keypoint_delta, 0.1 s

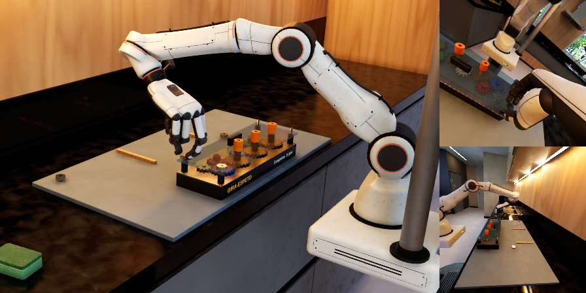R -61 618 1579, 5 100 -3, 82 -5 -57, 22, tips 22 45 176, 34 86 178, 9 90 178, -14 56 89, -30 56 81. Base. Camera 736, 2 36 93, 100 -5 0

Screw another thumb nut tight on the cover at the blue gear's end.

R498497497482501498520499509t499492501i500508500m500503500r500501504l500500503 B500500500
